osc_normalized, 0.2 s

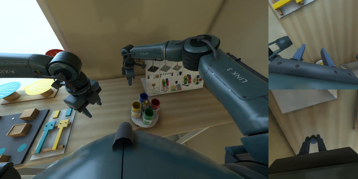R 564 -15 60, 2 0 -100, -100 -10 -2, 24. L 326 148 134, 0 -1 -100, 88 -48 1, 54. Base. Head -5 47. Camera 109 -7 472, 68 -6 -73, -9 -100 0

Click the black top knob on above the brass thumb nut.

[-0.224, -0.083, 0.156, 0.000, 0.000, 0.000, 0.74, 0.002, 0.002, 0.002, 0.000, 0.000, 0.000, 0.02, 0.000, 0.000, 0.000, 0.000, 0.000]
